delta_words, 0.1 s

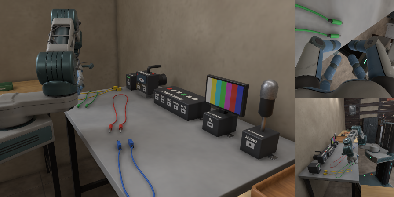R -359 315 1070, 16 77 -62, -54 -46 -70, 32, tips 0 -26 157, 25 0 157, 0 25 157, -25 0 157. Base. Camera 391, 0 31 95, 100 0 0

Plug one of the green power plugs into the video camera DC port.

R right 8 down 9 near 3 tipnear 5 cw 5 tipright 1 open 1t500500500i500500500m500500500r500500500 B500500500
